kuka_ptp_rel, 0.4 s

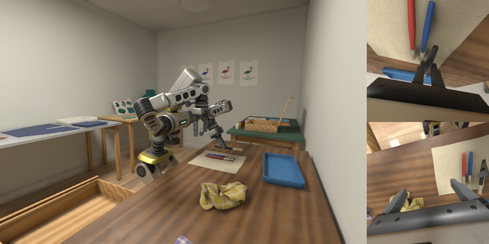R joints 140 58 -105 112 -55 106 -123, 336 -247 1001, 0 0 -100, 2 100 0, 110. L joints 109 12 -96 118 74 -89 106, 396 -15 870, 55 0 -84, 0 100 0, 16. Torso joints 239. Base. Camera 669 -1086 1203, -45 88 -17, 89 46 0

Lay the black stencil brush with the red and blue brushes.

R: PTP_REL {A1 0.07, A2 -0.09, A3 0.05, A4 -0.20, A5 0.09, A6 0.14, A7 -0.05}
L: PTP_REL {A1 -0.22, A2 -7.02, A3 -0.61, A4 -0.25, A5 0.10, A6 -1.08, A7 6.72}
L: GRIP(10.5)
SET_torso({t1 -1.2})
